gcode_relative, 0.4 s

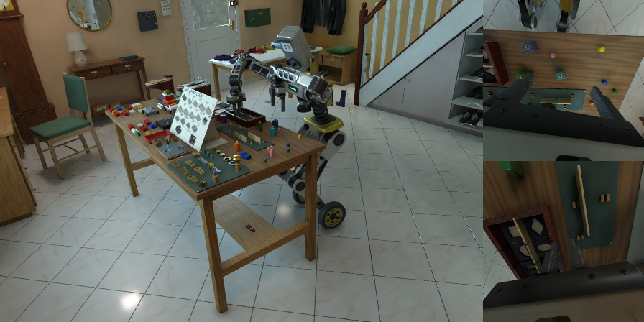R 451 -103 888, 0 0 -100, 98 22 0, 20. L 300 160 970, 0 0 -100, 0 100 0, 110. Base. Camera 1158 1874 1609, -30 -84 -45, -92 37 -8

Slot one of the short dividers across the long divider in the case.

T1 G91 G1 X41.7 Y42.0 Z2.7 A0.1 B0.2 C1.4 S20.2
